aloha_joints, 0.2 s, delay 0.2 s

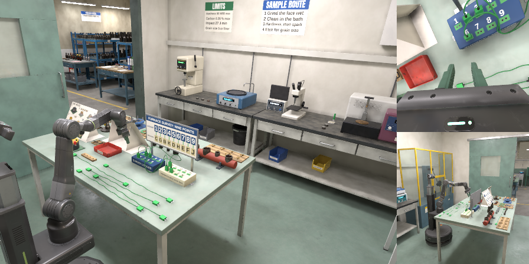R joints -21 24 61 1 74 41, 620 147 212, 33 14 -93, -30 -92 -24, 34. Torso joints 250. Base. Camera -378 -1280 948, 73 58 -36, 63 -77 4
[-0.363, 0.426, 1.062, 0.018, 1.288, 0.707, 0.31, 0.250, 0.000, 0.000, 0.000]

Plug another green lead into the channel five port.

[-0.340, 0.407, 0.995, 0.270, 1.507, 1.025, 0.31, 0.250, 0.000, 0.000, 0.000]
